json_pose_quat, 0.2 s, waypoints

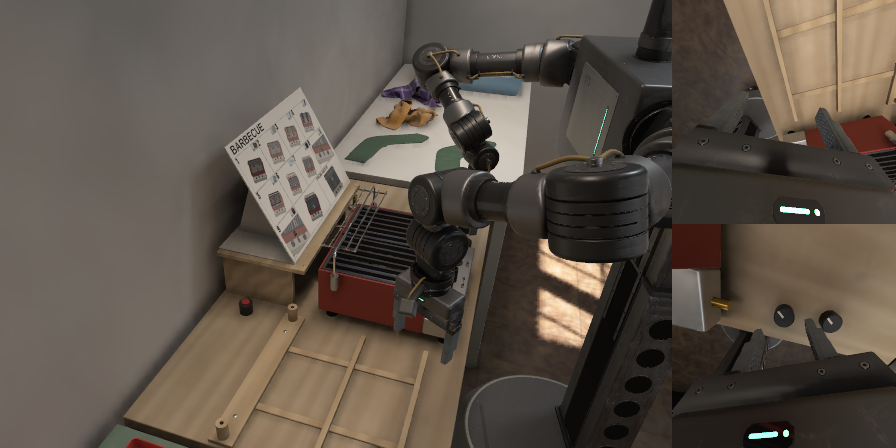R 298 -195 76, 0 0 -100, 29 -96 0, 56. L 450 388 193, 0 0 -100, 76 -65 0, 94. Base. Camera 536 1084 859, 8 -84 -53, -99 -11 2
{"right": {"position": [0.298, -0.195, 0.076], "rotation": [0.001, -0.989, -0.148, -0.001], "gripper": 0.056}, "left": {"position": [0.450, 0.388, 0.193], "rotation": [0.002, 0.907, 0.421, 0.001], "gripper": 0.094}, "base": [0.000, 0.000, 0.000]}

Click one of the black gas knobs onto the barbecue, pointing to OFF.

{"right": {"position": [0.298, -0.195, 0.063]}}
